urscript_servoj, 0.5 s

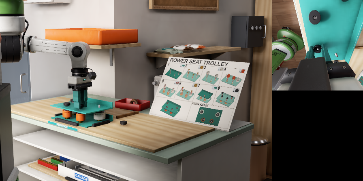R joints -18 90 97 119 -87 -84 -149, 607 -236 93, 0 0 -100, 75 -67 0, 27. Torso joints 438. Base. Camera -1092 -309 449, 98 -9 -17, -9 -100 0
servoj([-0.3188, 1.5684, 1.6916, 2.0715, -1.5104, -1.4655, -2.5978])
rq_move(182)
set_torso([0.438])
set_base([0.000, 0.000, 0.0000])

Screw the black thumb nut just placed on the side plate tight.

servoj([-0.3162, 1.5958, 1.7097, 2.0685, -1.5271, -1.4367, -1.4998])
rq_move(215)
set_torso([0.437])
set_base([0.000, 0.000, 0.0001])
